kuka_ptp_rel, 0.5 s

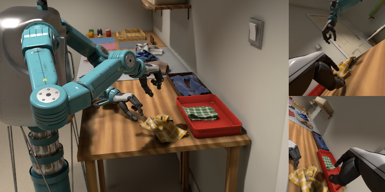R joints 11 68 -5 135 62 -48 12, 446 -245 192, 29 19 -94, 77 53 34, 17, tips 15 25 124, 16 69 126, 6 44 74. L joints 57 21 -107 103 -53 -45 107, 403 -113 34, 46 -55 -70, -45 53 -72, 17, tips 15 -24 124, 16 -69 125, 6 -44 74. Torso joints 294. Base. Camera 193 -1321 603, 18 91 -37, 98 -21 -3

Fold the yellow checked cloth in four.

R: GRIP(16.8)
L: PTP_REL {A1 1.31, A2 0.76, A3 0.82, A4 -3.71, A5 -7.46, A6 8.56, A7 7.94}
L: GRIP(11.6)
L: SET_thumb({thumb_x -0.1, thumb_y -1.3, thumb_z 0.0})
L: SET_index({index_x 0.1, index_y 1.2, index_z 0.0})
L: SET_middle({middle_x 0.0, middle_y 1.0, middle_z -0.1})
